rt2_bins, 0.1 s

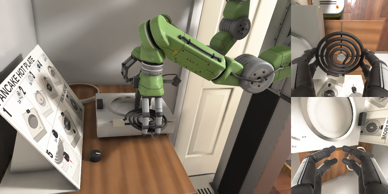R 521 -137 982, 45 5 -89, 89 6 46, 14, tips 18 -16 144, 18 14 143, -18 14 144, -18 -13 144. L 517 147 971, 0 1 -100, 3 100 1, 114, tips 19 67 148, 18 -64 148, -18 -63 148, -18 63 148. Base. Camera 683 671 1315, -26 -86 -44, -97 24 10

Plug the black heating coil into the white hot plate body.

0 138 113 127 127 130 127 205 128 123 131 128 135 130 128 135 130 128 121 131 128 109 130 128 128 128 54 128 128 128 128 128 128 128 128 128 128 128 128 128 128 128
